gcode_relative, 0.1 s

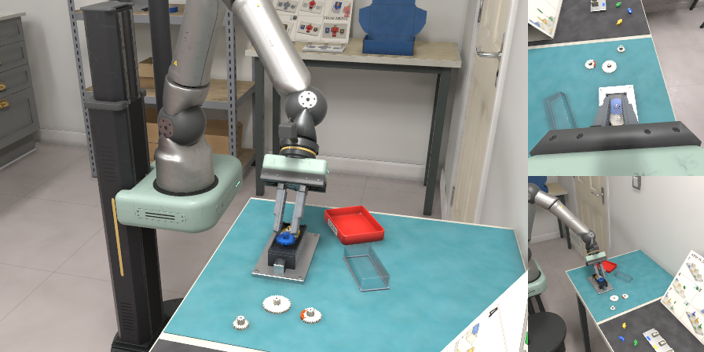R 381 -376 874, -1 -64 -76, -100 2 0, 19. Camera 551 -1194 1340, -23 89 -41, 97 25 0

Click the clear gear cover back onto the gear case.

G91 G1 X6.7 Y-0.4 Z9.6 A0.0 B0.0 C1.1 S25.2
